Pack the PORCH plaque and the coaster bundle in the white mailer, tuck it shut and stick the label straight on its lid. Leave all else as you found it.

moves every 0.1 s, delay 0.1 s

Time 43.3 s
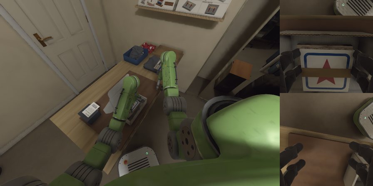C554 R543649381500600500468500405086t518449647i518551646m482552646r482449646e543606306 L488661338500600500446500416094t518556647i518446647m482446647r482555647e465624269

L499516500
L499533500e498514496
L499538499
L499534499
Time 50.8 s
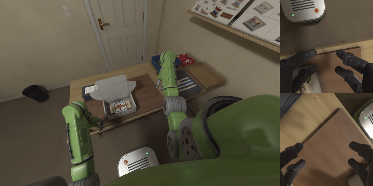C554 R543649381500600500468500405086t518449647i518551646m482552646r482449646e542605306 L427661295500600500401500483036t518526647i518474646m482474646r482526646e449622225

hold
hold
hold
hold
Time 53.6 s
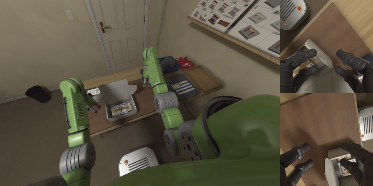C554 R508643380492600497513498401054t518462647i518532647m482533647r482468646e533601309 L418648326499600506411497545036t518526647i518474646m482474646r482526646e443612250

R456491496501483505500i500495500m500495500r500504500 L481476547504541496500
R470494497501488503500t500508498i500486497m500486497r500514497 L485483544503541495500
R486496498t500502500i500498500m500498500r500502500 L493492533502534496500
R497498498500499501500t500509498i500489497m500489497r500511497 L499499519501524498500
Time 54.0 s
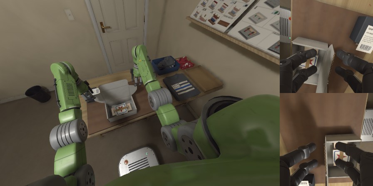C554 R492640379488599496534500406035t518474646i518525646m482525646r482475646e525598311 L411640343510599507445499583036t518526647i518474646m482474646r482526646e434599270

R502499498500500501500t500499501i500505501m500505501r500495501 L502501508500513499500
Ri500505501
hold
Rm500503501r500497501 L500499498
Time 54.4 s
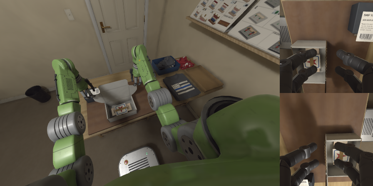C554 R490640378487599495535500406033t518475646i518524646m482524646r482476646e525598311 L411640349513599504465501594036t518526647i518474646m482474646r482526646e431595276

R499501499t500503500i500498500m500498500r500502500 L501501499t500497500i500503500m500502500r500498500
R492510498t500505500i500496500m500496500r500504500 L507511502t500495500i500505500m500505500r500496500
R486520497500499500500t500505500i500496500m500495500 L513520505501499500500t500495500r500496500
R487522497t500505500i500496500m500496500r500504500 L513522504t500495500i500505500m500505500r500496500
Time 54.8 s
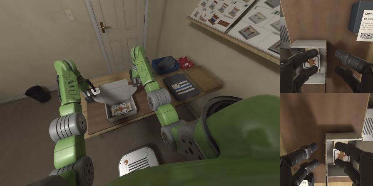C554 R489641378487599495535500406031t518477647i518524646m482524646r482476646e524599311 L412642349513599505465500594031t518524647i518476646m482476646r482524646e432596276

R491517496t500505500i500496500m500496500r500504500 L510518502t500495500i500505500m500505500r500496500
R497510496501503501500t500505500i500496500m500496500r500504500 L505511499500497500500t500495500i500505500m500505500r500496500
R501506496501507501500t500505500i500496500m500496500r500504500 L502505497500494500500t500495500i500505500m500505500r500496500
R502502494500513500500t500505500i500496500m500496500r500504500 L502502494500488500500t500495500i500505500m500505500r500496500
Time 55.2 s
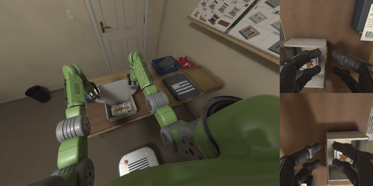C554 R485650377487599496533500406019t518484647i518519646m482518646r482482646e523604310 L416650350513599505461500592018t518516647i518483646m482482646r482519646e434602275

R502500493500519500500t500505500i500496500m500496500r500504500 L503500493500481500500t500495500i500505500m500505500r500496500
R502499491500525500500t500505500i500496500m500496500r500504500 L505499492500474500500t500495500i500505500m500505500r500496500
R501499489500530500500t500505500i500496500m500496500r500504500 L507499491500469500500t500495500i500505500m500505500r500496500
R499499487500534500500t500500499i500496500m500496500r500504500 L508499491500466500500t500500499i500505500m500500499r500496500
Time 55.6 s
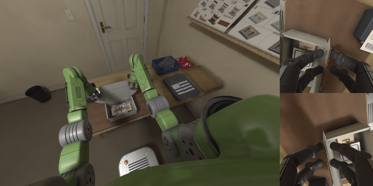C554 R486650375486599500502500400010t518488647i518514646m482514647r482486646e524608306 L417650348510599509434500575008t518512647i518488647m482487647r482514646e435606272

R497500486500536500500t500500499i500496500m500501500r500504500 L510499492500464500500t500500499i500505500m500500499r500496500
R496500487500537500500i500496500r500504500e499510488 L512500493500463500500i500505500r500495500e509510491
R494499488500538500500t500503499i500496500m500500499r500504500e497507490 L513500495500463500500t500497499i500504500r500495500e505503496
R492499489500538501500t500503499i500495500r500504500e497502495 L514499497500463500500m500501500r500495500e509508496
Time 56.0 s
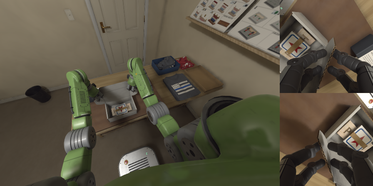C554 R485650370488599508451501413009t518484648i518510646m482516647r482491646e524615300 L421650345504599513405499531006t518516648i518494647m482484647r482509646e439612267

R491500490500537501500i500495500m500499500r500504500 L514499498501463500500i500501500r500498500
R491500489501535501500t500505498i500498499m500497499r500502499 L514500498502464500500t500492497i500506497m500507497r500495497
R492501488503533502500t500510496i500493496m500491497r500507496 L513501496504467500500t500488495i500512494m500513495r500490495
R495504483508529506500t500514494i500488493m500486494r500514492 L514504490510471501500t500485494i500515492m500516493r500486492
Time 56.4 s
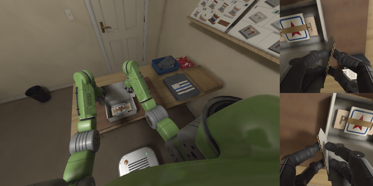C554 R481650366493599515413501451004t519485647i518505646m482513646r482493646e523617296 L426650345495599516402499478001t518514647i518498645m482488646r482506646e443615265

R498507478514524508500i500488493m500487494r500516491 L516507484516476503500m500512495r500486493
R502511473519516510500m500490496r500517492 L515512478521484505500t500488495
R506516472522508510500m500493497r500515493 L513516476524492506500m500509496r500486493
R507520473524503510500 L512521475525497507500
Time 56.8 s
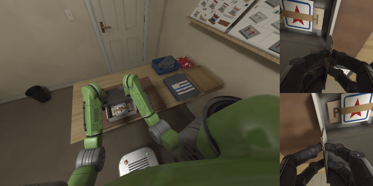C554 R482653358488591539402496479000t518489646i518503644m482507644r482493646e528629281 L431653339482591537413503450000t518512646i518498645m482492645r482506646e448628250

R507524475525501510500i500488494 L511525476525500509500
R507527478525498509500r500516492 L509527478525501510500
R507527481524497507500 L507528481524502510500
R505527485522498506500 L506528485521503509500t501490496i500514493r500484492
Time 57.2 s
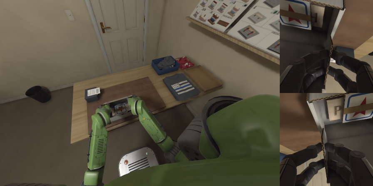C554 R485662351476568570403491476000t518489646i518503644m482508644r482493646e547641257 L434662331470568567412509453000t518512646i518498645m482492645r482506646e451640219

R504526488520498506500r500517491 L505526489519502509500
R502523491517498505500r500516492 L504523492516502508500i500514492m500508496r500485492
R501519494514498504500 L503519495512502506500
R500513496509498502500 L502514497508502504500
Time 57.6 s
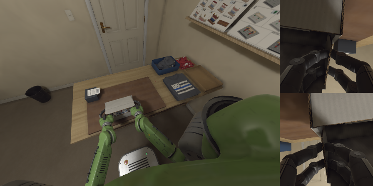C554 R487669347471546584405491472000t518489646i518503644m482508644r482494646e563641244 L435669327466546582410509457000t518512646i518498645m482492645r482506646e448640199

R499508498504499501500 L502509499505501502500
R498505499
hold
R498502500500499500500
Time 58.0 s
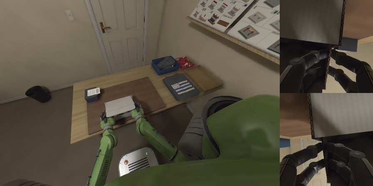C554 R487672346469537587405491470000t518489646i518503644m482508644r482494646e566641242 L436672326465537586409510459000t518512646i518498645m482492644r482506646e447640196

hold
hold
R499501500500498497500t501506497i500490495m500495498r500512494 L500502501498502503500t500493497i500512494m500505498r500489495
R500501500501497494500t500502499i500497498m500498499r500504498 L500501500497503505500t500498499i500504498m500502499r500496498
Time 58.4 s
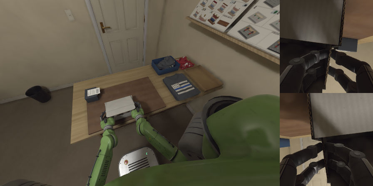C554 R487672346468537587405490469000t518489646i518503644m482508644r482494646e566641242 L436672326465537586409510459000t518512646i518498645m482492644r482506646e447640196

R501500500501497494500t500499500i500501500m500501500r500499500 L499501500497503505500t500501500i500499500m500499500r500501500
R501500499500497495500i500501500r500499500 L499500499497503505500t500502500m500498500
R502498497500498496500t500498500i500501500m500502500r500499500 L500498496497502504500t500503500i500500499m500498500r500501500
R504496492500498497500t500497500i500501499m500503500r500498499 L502496491498502502500t500503500i500500499m500497500r500501500
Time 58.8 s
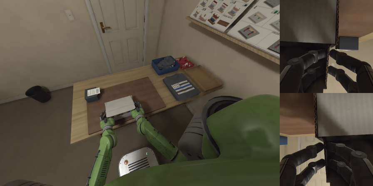C554 R487672345467538586406497466002t518488646i518506645m482509644r482491646e566641241 L436672325466538586407503463002t518512646i518494646m482491644r482509646e447640196

R509490477499499498500t500496500i500502499m500504500r500497499 L507491477498501501500t500503500i500499499m500497500r500503500
R517484466497500498500t500498500m500502500r500497500 L510484464497501502500t500501500m500499500
R532483477490501496500i500504500r500496500 L498481461491505507500i500498499m500499500r500503500
R543485495483501493500t500499500i500507501m500502501r500495501 L483480464485510513500i500493500m500498501r500504500
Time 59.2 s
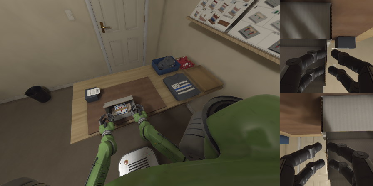C554 R493668335468543584407500464008t518485646i518509644m482512644r482489645e574637238 L438668314467542585406497466007t518516646i518493645m482489644r482511646e443635188

R536490513479500493500t500499501i500507502m500503502 L478478473482513517500i500492501m500497502r500504500
R520495527479499493500m500504502r500497501 L480477484482514518500m500497501
R509499537478499493500i500503501 L482478492482515517500m500497501
R501503548474499492500t500499500m500502501 L488471498480520519500e524504520
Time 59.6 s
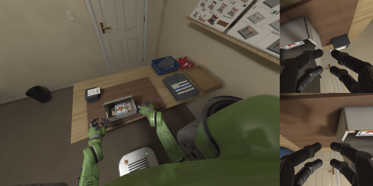C554 R506665341473566570406500465015t518484647i518515646m482515646r482484646e560635232 L431660305471554579405472484014t518516646i518486646m482486646r482515646e454626180

R494505559471499492500r500499500e452506607 L497461502477525522500e507515536
R483504562471499494500 L504457506475527523500e489520551
R473504559473499496500 L508457508475527523500
R469504553477498498500 L519462514478526519500
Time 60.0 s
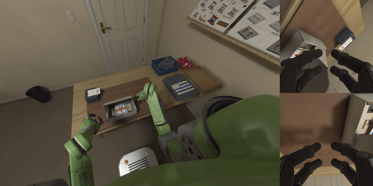C554 R503669363481590539407495464018t518483647i518516646m482516647r482483646e540638270 L429646303476570567420447528015t518516646i518485646m482484646r482516646e458632192

R468505548479498499500 L531468519481525515500
R463505537483498500500 L541475524485522512500
R452507524486499500500 L549482526488518510500
R445510510490499499500 L551492526491514507500
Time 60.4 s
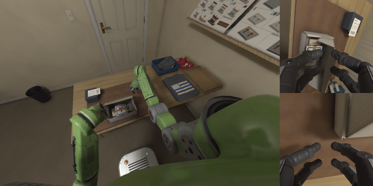C554 R487672383483598505408486464018t518483647i518517646m482517647r482483646e527624305 L444633312480583552455446571015t518516646i518485646m482484646r482516646e451628216

R441511499493499499500 L550500524494510504500e508488536
R448510493496499500500 L543504520497507502500e509493528
R462507492498500500500 L531504513499504501500e508495517
R478505494499500500500 L518502507500502500500e505498509
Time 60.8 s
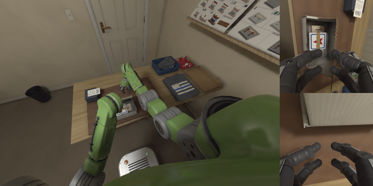C554 R464675383484599494408483464018t518483647i518517646m482517647r482483646e513610318 L463632322481587546468450581015t518516646i518485646m482484646r482516646e454621231

R491502497 L508500502e502500504
R498501498500500501500 Le501501501
hold
hold
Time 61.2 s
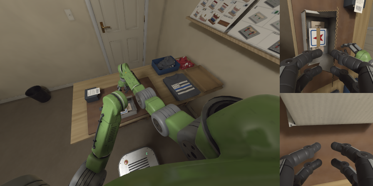C554 R460675382484599494408483464018t518483647i518517646m482517647r482483646e509608320 L466632323482587547469450581015t518516646i518485646m482484646r482516646e455620234

hold
hold
R502500499 L501500500
hold
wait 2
